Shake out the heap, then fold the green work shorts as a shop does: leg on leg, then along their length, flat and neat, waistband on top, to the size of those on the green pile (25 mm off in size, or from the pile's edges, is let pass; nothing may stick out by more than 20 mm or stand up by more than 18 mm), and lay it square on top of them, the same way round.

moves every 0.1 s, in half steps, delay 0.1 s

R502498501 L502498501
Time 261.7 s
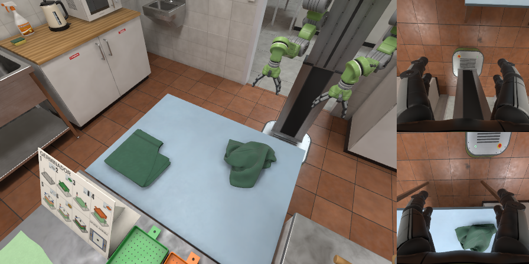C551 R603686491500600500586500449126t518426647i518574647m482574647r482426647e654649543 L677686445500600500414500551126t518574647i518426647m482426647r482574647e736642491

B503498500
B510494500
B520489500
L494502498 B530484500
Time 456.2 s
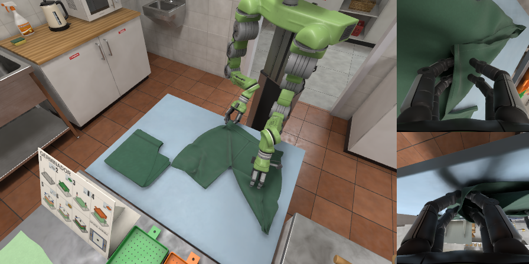C551 R550728457453574452571500430000t518492648i518506648m482506648r482491648e562703558 L572728357484587452472450418018t518518647i518484647m482483647r482516647e617697451

L500502504t500495500i500506500m500506500r500494500
L503502505t500495500i500506500m500506500r500494500
L503500505t500495500i500506500m500506500r500494500
L503500505t500495500i500506500m500506500r500494500
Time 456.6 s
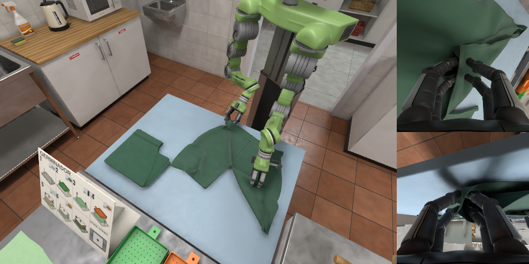C551 R550728457453574452571500430000t518492648i518506648m482506648r482491648e562703558 L572728358484587452472450418005t518511647i518490647m482490647r482509647e617698452

Lt500495500i500507499m500506499r500494499
Lt500495500i500507499m500507499r500493499
L501500502t500494500i500508499m500508499r500492499
Lt500495499i500505499m500503499r500496499
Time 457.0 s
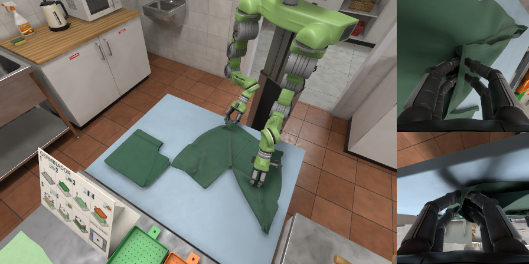C551 R550728457453574452571500430000t518492648i518506648m482506648r482491648e562703558 L572729358484587452472450418000t518509648i518493649m482491649r482508649e617698452

Lt500486493i500520490m500519490r500480490
Lt500475486i500534478m500534479r500465478
Lt500468480i500543468m500544469r500456468
Lr500457468
hold
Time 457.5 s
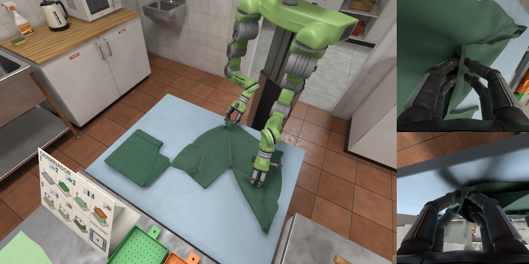C551 R550728457453574452571500430000t518492648i518506648m482506648r482491648e562703558 L572729358484586452472450418000t518507647i518493648m482491648r482507648e617698452

hold
hold
hold
hold
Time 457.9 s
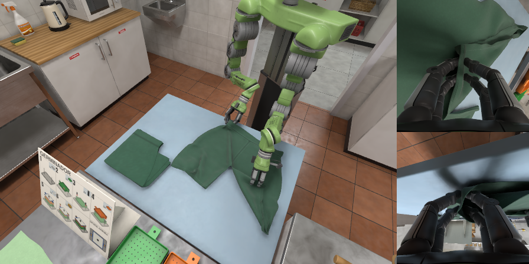C551 R550728457453574452571500430000t518492648i518506648m482506648r482491648e562703558 L573729358484587453472450418000t518507648i518493648m482491648r482507648e617698452

hold
hold
hold
L498496501500500500500
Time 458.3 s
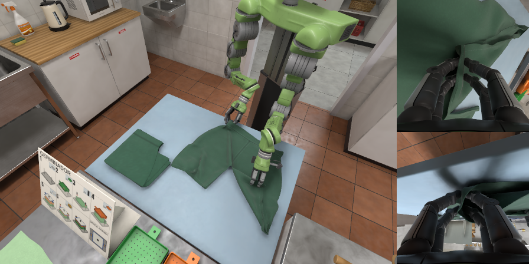C551 R550728457453574452571500430000t518492648i518506648m482506648r482491648e562703558 L573729358484587453472450418000t518507648i518493648m482491648r482507648e617698453

L494480499504506495500
L492466495508514490500
L491458494510516489500
L491458494510516489500
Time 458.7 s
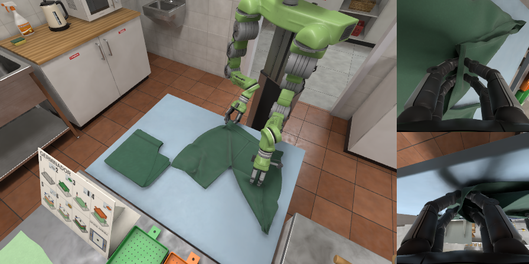C551 R550728457453574452571500430000t518492648i518506648m482506648r482491648e562703558 L571723357485589458463455418000t518507647i518494648m482491649r482507648e614695447

L491458494510518489500
L491460494510518489500
L483468492511520488500
L475476490513524487500
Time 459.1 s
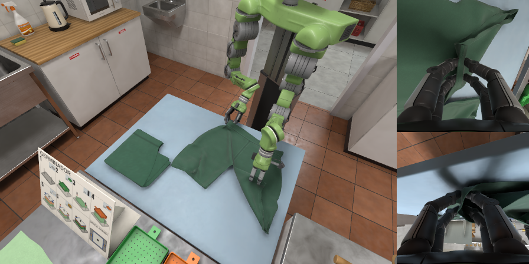C551 R550728457453574452571500430000t518492648i518506648m482506648r482491648e562703558 L569716356488593467449465422000t518506647i518494648m482491649r482507648e609690438

L471480488513528487500
L471482488512528485500
L471482488512526485500
L471480488511526488500m500544468r500458469
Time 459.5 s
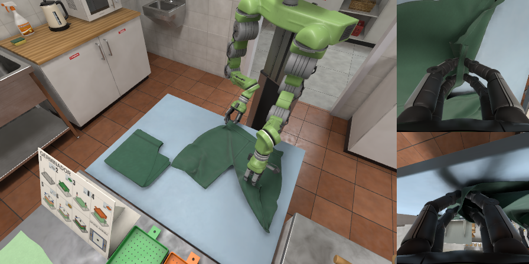C551 R550728457453574452571500430000t518492648i518506648m482506648r482491648e562703558 L562712353492597478431479431000t518506647i518494648m482491649r482507648e603683427

L471480488511528488500
L472480489512528485500
L472480489512526485500
L471484488511526488500
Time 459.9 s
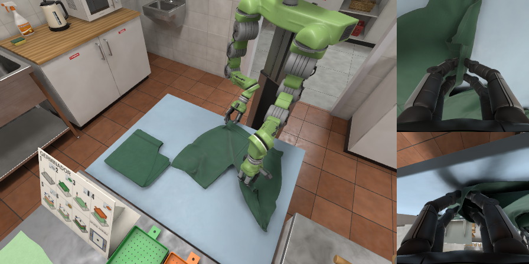C551 R550728457453574452571500430000t518492648i518506648m482506648r482491648e562703558 L556709350499599488417493445000t517506647i518494648m482491649r482507648e596673418

L469494489509528487500
L469506492505528485500
L468514494503528486500
L469512492501526487500
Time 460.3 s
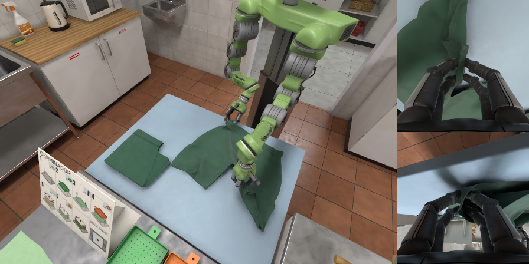C551 R550728457453574452571500430000t518492648i518506648m482506648r482491648e562703558 L549710348508599493407505463000t517506647i518494648m482491649r482507648e588667413

L469512492501526487500
L467514493501528487500
L467514493501528487500
L469514492503526486500
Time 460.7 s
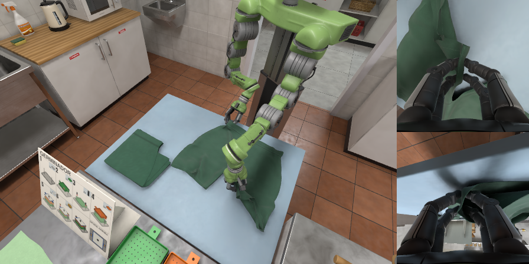C551 R550728457453574452571500430000t518492648i518506648m482506648r482491648e562703558 L542714346518598493403517485000t517506647i518494648m482491649r482506648e581664409

L469512492503528486500
L469514492501528487500
L471522492502526485500t502471481
L476530492502526480500
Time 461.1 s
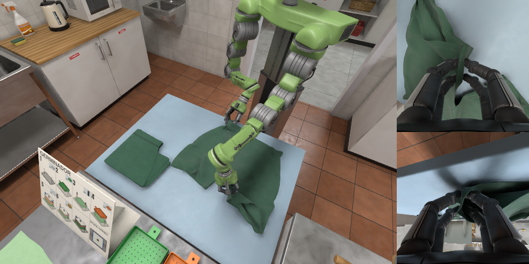C551 R550728457453574452571500430000t518492648i518506648m482506648r482491648e562703558 L536717344527596491404527503000t517506647i518494648m482491649r482506648e572660405

L477532491503526479500
L477532491503526479500
Re500502500 L479530492502526480500e452480483
Re500502500 L480528494502524480500e453482485
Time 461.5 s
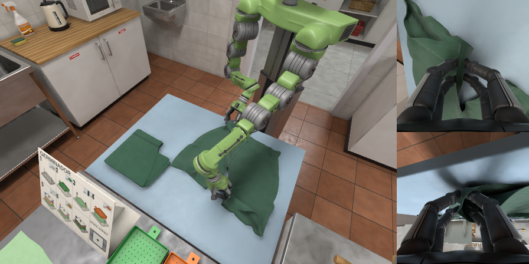C551 R550728457453574452571500430000t518492648i518506648m482506648r482491648e562703558 L532725341541590488412543522000t517506647i518494648m482491649r482506648e562654401

L486518497501516487500e469484492
Re501496502 Le491494496
hold
L504496502
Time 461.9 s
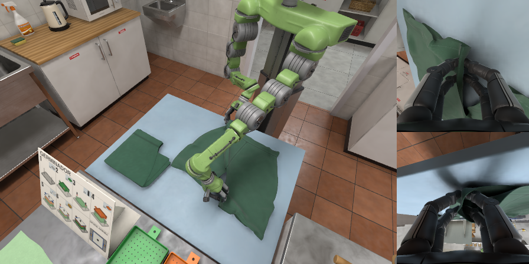C551 R550728457453574452571500430000t518492648i518506648m482506648r482491648e562702558 L529727340545588485416547528000t517506647i518494648m482491649r482506648e558653399

hold
hold
L496502505
L489506509
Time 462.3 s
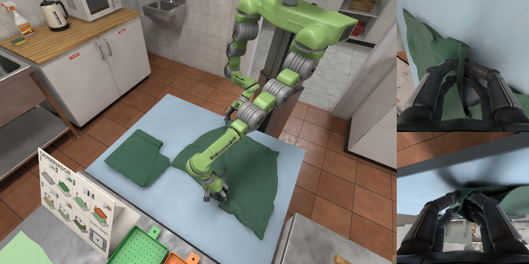C551 R550728457453574452571500430000t518492648i518506648m482506648r482491648e562702559 L529728341545588485416547528000t517506647i518494648m482491649r482506648e558653399

L488506510
L490504511
L494502509
hold
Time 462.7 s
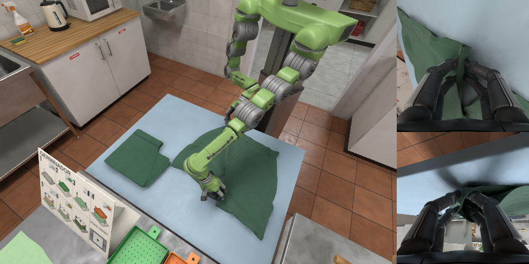C551 R550728457453574452571500430000t518492648i518506648m482506648r482491648e562702559 L527729342545588485416547528000t517506647i518494648m482490649r482506648e555650399

hold
hold
L503494505t502472482i500541470m500544469r500459470e504510502
L503490505t502481488i500530480m500533479r500470480e505520504
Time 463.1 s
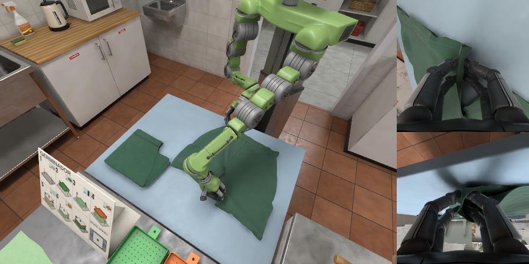C551 R550728457453574452571500430000t518492648i518506648m482506648r482491648e562702559 L527729342545588485416547528000t517506647i518494648m482490649r482506648e555650399

Lt502500496i500505494m500508493r500495494e505514504
Lt502514500i500486499m500490498r500513499e501502502
Lt502516500i500483499m500487498r500517499e499498498
Lt501516501i500481501m500484500r500518501e500498500
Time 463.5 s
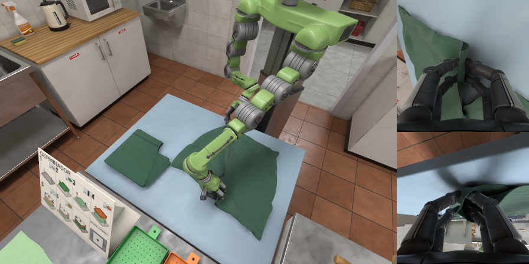C551 R550728457453574452571500430000t518492648i518506648m482506648r482491648e562702559 L527728342545588485416547528015t519517646i518486646m482485646r482514646e556652400

Lt500506500i500491500m500492500r500509500e500500500
Li500498500m500498500r500502500e500500500
Li500502500m500502500r500498500e500498500
L502496503t500492498i500513497m500512497r500488497e500496500
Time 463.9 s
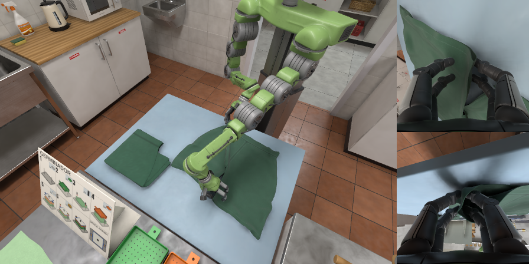C551 R550728457453574452571500430000t518492648i518506648m482506648r482491648e562702559 L527728342545588485416547528030t519523647i518477646m482478646r482523646e556652400

Lt500485494i500522492m500521492r500479492e500498500
Lt500484494i500522491m500522491r500478491e501498502
Lt500492498i500510497m500510497r500490497e501498502
Lt500500502i500499502m500502501r500498501e501498502
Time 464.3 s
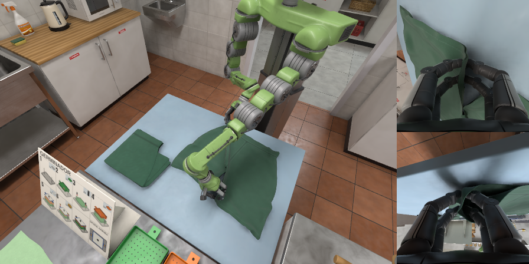C551 R550728457453574452571500430000t518492648i518506648m482506648r482491648e562702559 L527728342545588485416547528001t519511644i518493642m482492643r482509643e556652400

Li500498503m500500502r500500502e501500502
Lt500499501i500500502m500502501r500498501e501498502
hold
Lt500500501i500499501m500501501r500499501
L499496506499500503500t500501501i500498501m500499501r500501501
L495494510500502507500t500506501i500492501m500494501r500506501
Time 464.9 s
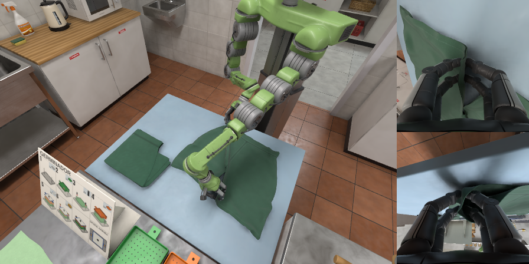C551 R550728457453574452571500430000t518492648i518506648m482506648r482491648e562702559 L526728342544589485416547528003t519511645i518492644m482491645r482509645e556654400

L491494515502502511500t500510502i500487503m500488502r500512502
L492494517503500512500t500511502i500486502m500487502r500513502
L489492516501500513500t500507501
L489494516500500512500i500495500
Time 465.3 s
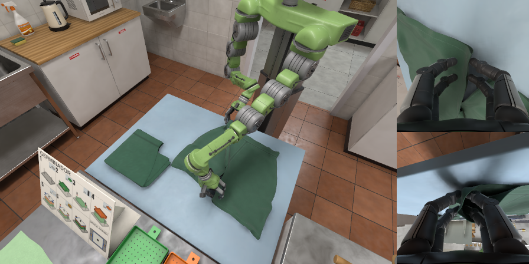C551 R550728457453574452571500430000t518492648i518506648m482506648r482491648e562702559 L523727345536592486412539529027t519522647i518479647m482479647r482521647e560663404

L488494515502500511500m500498500
L488494515503500512500
L488492515500502512500
L489486516500504512500
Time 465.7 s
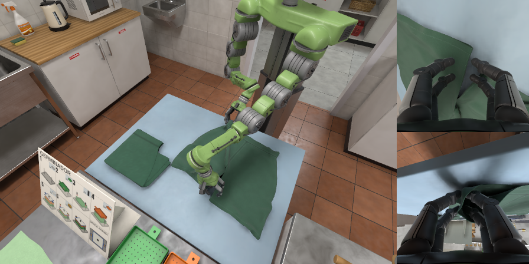C551 R550728457453574453571500430000t518492648i518506648m482506648r482491648e562702559 L520726348527595486409530530030t519523647i518477646m482477647r482523647e562667406

L489482519502504511500
L487482518502504511500
L486484519501504509500
L487482520501504509500
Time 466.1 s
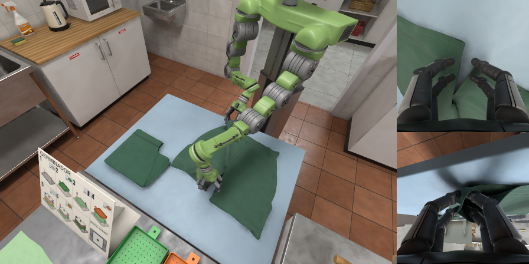C551 R550728457453574452571500430000t518492648i518506648m482506648r482491648e562702559 L517723351520597486409523533030t519523647i518477646m482477647r482523647e564670408

L486476523502504511500
L481464526502506511500
L476456529501508509500
L475454532501508509500
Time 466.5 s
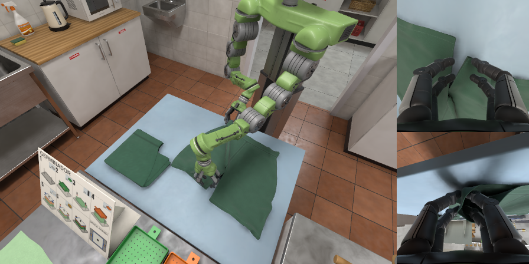C551 R550728457453574452571500430000t518492648i518506648m482506648r482491648e562702559 L512716357512598486409516537030t519523647i518477646m482477647r482523647e565671411

L475454532501508509500
L475456532503508508500
L470464538503508508500
L456484550504506507500
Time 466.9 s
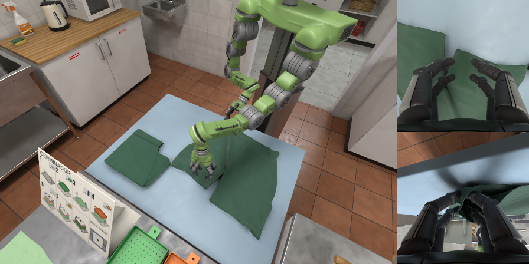C551 R550728457453574452571500430000t518492648i518506648m482506648r482491648e562702559 L506708364505599487410510543030t519523647i518477646m482477647r482523647e563669414

L445498559503506505500
L442502561503506505500
L443500560504506507500
L444500562504506507500
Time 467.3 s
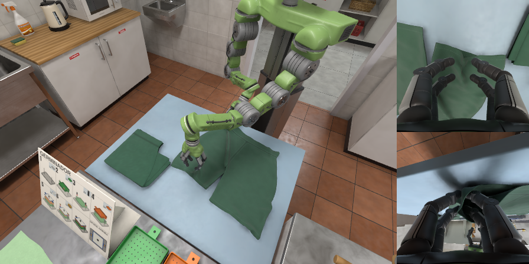C551 R550728457453574452571500430000t518492648i518506648m482506648r482491648e562702559 L493708376500599490412505547030t519523647i518477646m482477647r482523647e558668418

L444500562504506507500
L443500560504506507500
L458500546503504505500
L482500523
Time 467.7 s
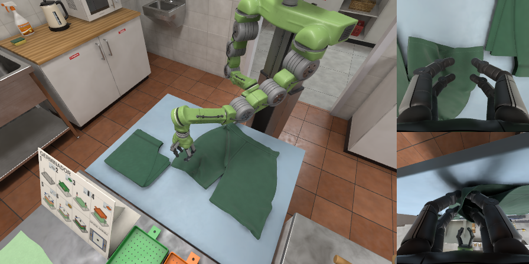C551 R550728457453574452571500430000t518492648i518506648m482506648r482491648e562702559 L481708388497600492414501551030t519523647i518477646m482477647r482523647e552665423

L497500507
hold
hold
hold
